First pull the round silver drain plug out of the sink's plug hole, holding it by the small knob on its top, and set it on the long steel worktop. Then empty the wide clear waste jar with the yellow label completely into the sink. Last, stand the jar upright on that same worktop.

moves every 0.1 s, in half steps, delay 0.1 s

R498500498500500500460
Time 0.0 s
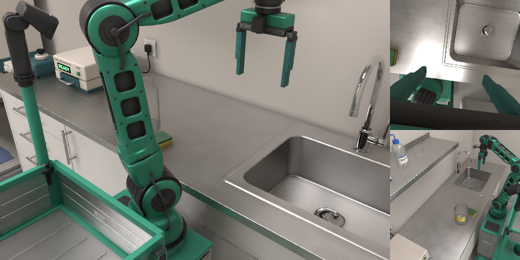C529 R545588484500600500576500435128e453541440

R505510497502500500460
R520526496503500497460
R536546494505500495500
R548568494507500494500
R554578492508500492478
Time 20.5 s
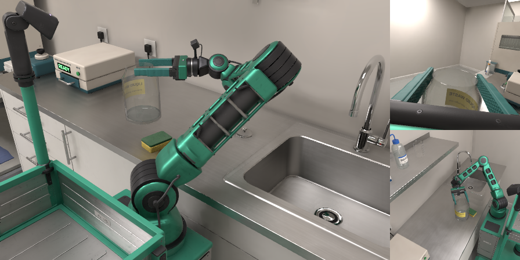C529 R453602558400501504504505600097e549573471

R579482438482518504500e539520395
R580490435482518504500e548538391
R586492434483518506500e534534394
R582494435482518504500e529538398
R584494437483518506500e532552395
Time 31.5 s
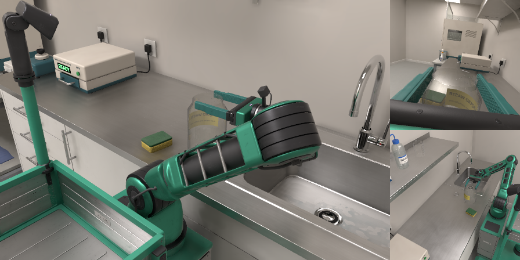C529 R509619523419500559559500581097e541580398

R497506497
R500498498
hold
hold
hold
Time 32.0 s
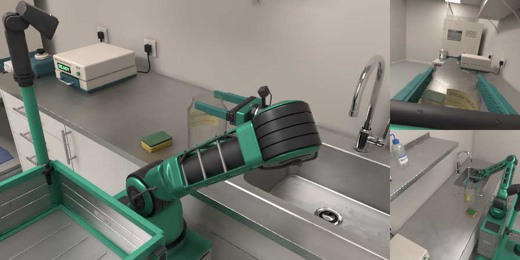C529 R509619523419499559559500581097e541580398

hold
hold
hold
hold
hold
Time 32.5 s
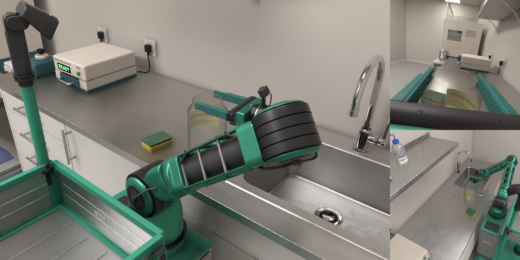C529 R509619523419499559559500581097e541580398

hold
R498498498500500500531
hold
R499498496
R499498496
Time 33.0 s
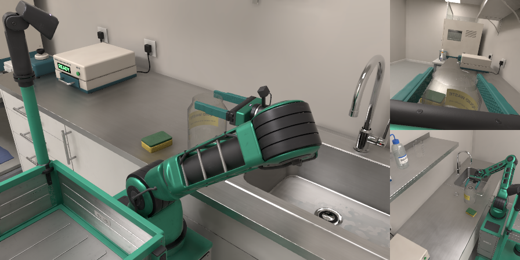C529 R509619523419499559559500581097e541580398

hold
hold
hold
hold
hold
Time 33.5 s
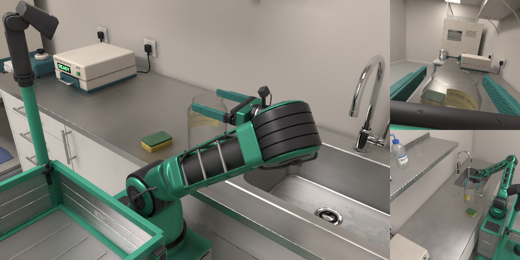C529 R509619522419499559559500581128e541580398

hold
R505496493
R528494478
R553488460
R571478448
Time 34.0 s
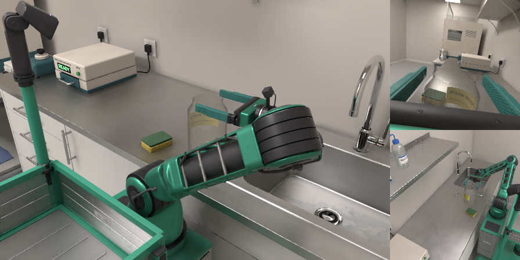C529 R515618518419500559559500581128e541584394

R574472445e538572469
R567470449e543590462
R553472460e543586472
R528482478e534552497
hold
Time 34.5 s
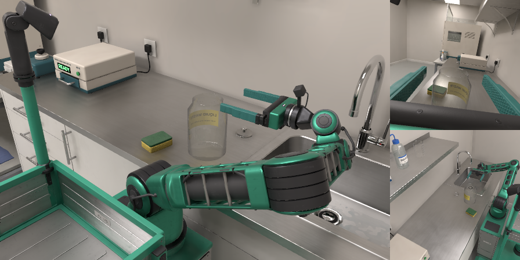C529 R531612507419500559559500581128e545600383

hold
hold
hold
hold
hold
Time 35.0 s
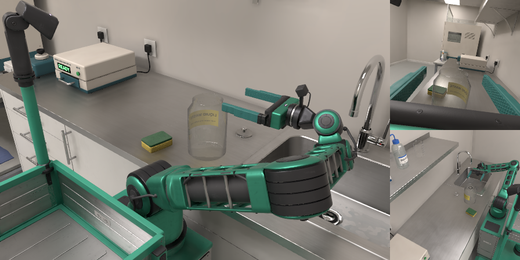C529 R531611507419499559559500581128e545600383

hold
hold
hold
hold
hold
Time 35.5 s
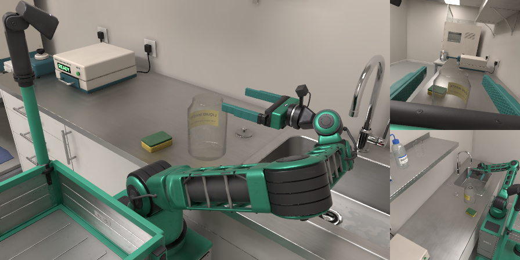C529 R531611507419499559559500581128e545600383

hold
hold
hold
hold
hold
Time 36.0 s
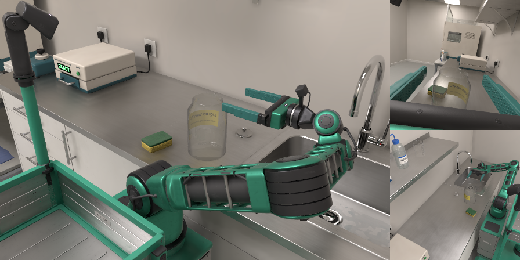C529 R531611507419499559559500581128e545600383

done
